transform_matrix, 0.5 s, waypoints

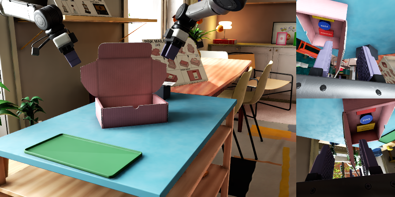R 455 -282 227, -24 39 -89, -88 -48 3, 45. L 280 36 214, 20 -41 -89, 88 48 -2, 45. Base. Camera -698 -441 341, 95 20 -25, 20 -98 0
right matrix: 0.417 -0.876 -0.242 0.455 -0.784 -0.481 0.391 -0.282 -0.459 0.026 -0.888 0.227; gripper: 0.045
left matrix: -0.440 0.876 0.200 0.280 0.775 0.482 -0.409 0.036 -0.454 -0.025 -0.890 0.214; gripper: 0.045
base: 0.000 0.000 0.000

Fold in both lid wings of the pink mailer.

right matrix: 0.415 -0.878 -0.237 0.444 -0.787 -0.477 0.390 -0.265 -0.456 0.025 -0.890 0.187
left matrix: -0.439 0.876 0.201 0.289 0.775 0.482 -0.409 0.017 -0.455 -0.024 -0.890 0.174
